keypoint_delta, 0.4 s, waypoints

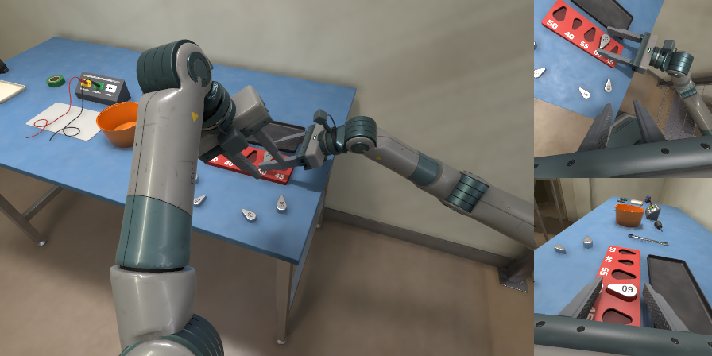R -3 584 635, -83 49 28, 31 0 95, 80. L -7 411 422, 42 87 27, 85 -48 21, 43. Camera 618, -1 73 69, 100 2 0

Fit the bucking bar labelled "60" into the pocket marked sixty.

R501450495514523500517521499 L500500500
